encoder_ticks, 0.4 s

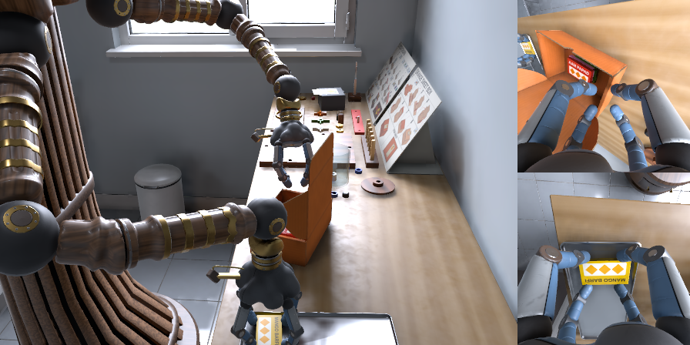R joints 71 65 -108 104 61 -80 -9, 584 -381 21, 0 0 -100, 66 75 0, 74, tips 0 -47 178, 47 -2 178, -3 47 178, -49 2 178. L joints 56 82 -118 110 87 -37 7, 619 135 106, 12 -53 -84, -71 55 -45, 44, tips 0 32 179, 31 0 179, 0 -32 179, -31 0 179. Torso joints 383. Base. Camera 674 -1162 799, -11 88 -45, 99 11 -3
2861,2785,816,3228,2737,1141,1940,74,0,-47,178,47,-2,178,-3,47,178,-49,2,178,2688,2980,706,3299,3040,1632,2125,44,0,32,179,31,0,179,0,-32,179,-31,0,179,383,0,0,2048

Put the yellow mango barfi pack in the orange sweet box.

2860,2797,819,3240,2749,1137,1947,58,0,-35,174,32,3,173,3,31,172,-30,-4,172,2689,2980,706,3299,3039,1632,2126,44,0,32,179,31,0,179,0,-32,178,-31,0,178,383,0,0,2048
